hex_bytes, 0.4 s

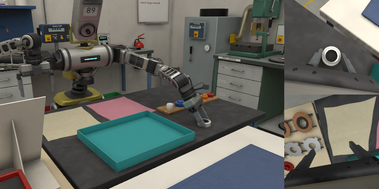R -440 308 1029, 0 100 0, 80 0 61, 110. L 277 456 1051, 51 82 -27, -46 0 -89, 57. Base. Camera 473, 0 30 95, 100 0 0

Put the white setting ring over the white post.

8008008008008008000008797FA731800800800934800800800
